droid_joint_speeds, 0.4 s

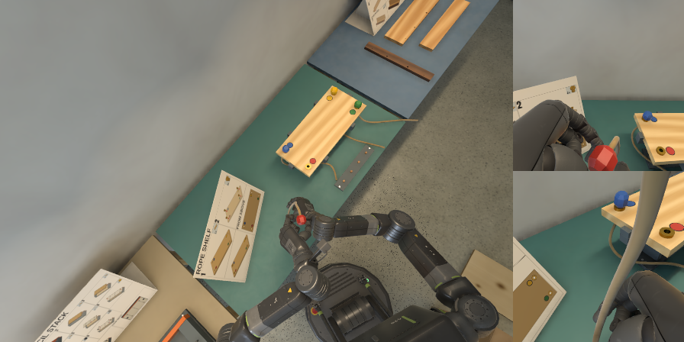R joints 63 7 -58 90 24 -89 108, 565 71 1024, 22 56 -80, 83 -54 -15, 14, tips 15 26 125, 15 67 125, 6 43 75, -10 40 66, -21 39 59. L joints 109 40 -74 118 65 -87 124, 479 69 1259, 36 -58 -73, -85 -53 0, 16, tips 16 -26 125, 16 -70 125, 6 -45 63, -10 -43 56, -22 -41 51. Torso joints 330. Base. Camera 380 152 2162, 34 -4 -94, -47 -87 -13

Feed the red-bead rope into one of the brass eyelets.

[-0.02, 0.02, 0.00, 0.04, 0.00, -0.01, 0.01, 0.95, -0.003, 0.018, 0.000, 0.000, -0.013, -0.001, 0.000, 0.000, 0.000, 0.000, 0.000, 0.000, 0.000, 0.000, 0.000, 0.00, 0.00, 0.00, 0.00, 0.00, 0.00, 0.00, 0.99, 0.002, -0.025, -0.012, 0.004, 0.025, -0.011, 0.000, 0.000, 0.000, 0.000, 0.000, 0.000, 0.000, 0.000, 0.000, 0.000, 0.000, 0.000, 0.000]
